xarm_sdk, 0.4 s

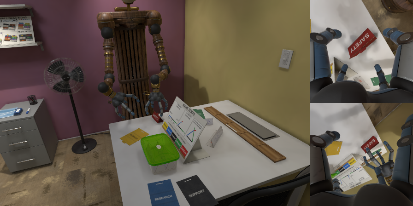R 684 -194 156, 2 66 -75, -6 75 65, 159, tips 0 -92 179, 141 0 162, 0 87 179, -146 0 157. L 679 34 89, 0 0 -100, -99 -10 0, 162, tips 0 93 179, 87 0 179, 0 -88 179, -87 0 179. Base. Camera 2021 -381 814, -87 26 -42, 31 95 -5
right.set_servo_cartesian([684.0, -194.0, 155.6, 139.1, 3.2, -178.0])
right.set_gripper_position(694)
right.move_thumb(0.0, -92.3, 179.2)
right.move_index(140.7, 0.4, 162.2)
right.move_middle(-0.4, 86.8, 178.8)
right.move_ring(-146.3, 0.3, 157.2)
left.set_servo_cartesian([678.7, 33.5, 89.2, 179.8, 0.2, -84.2])
left.set_gripper_position(703)
left.move_thumb(0.0, 92.8, 178.9)
left.move_index(87.2, -0.1, 178.9)
left.move_middle(0.2, -88.4, 179.0)
left.move_ring(-87.2, -0.4, 179.0)
base.move(0.0, 0.0, 0.0)

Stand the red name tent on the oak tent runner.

right.set_servo_cartesian([684.0, -194.0, 155.5, 139.2, 3.2, -178.0])
right.set_gripper_position(564)
right.move_thumb(0.0, -79.9, 179.2)
right.move_index(145.7, 0.3, 157.3)
right.move_middle(-0.4, 67.4, 178.8)
right.move_ring(-146.5, 0.3, 157.6)
left.set_servo_cartesian([678.7, 33.6, 74.2, 179.9, 0.1, -84.2])
left.set_gripper_position(643)
left.move_thumb(0.0, 89.0, 178.9)
left.move_index(78.6, -0.1, 178.9)
left.move_middle(0.2, -80.2, 179.0)
left.move_ring(-79.3, -0.4, 179.0)
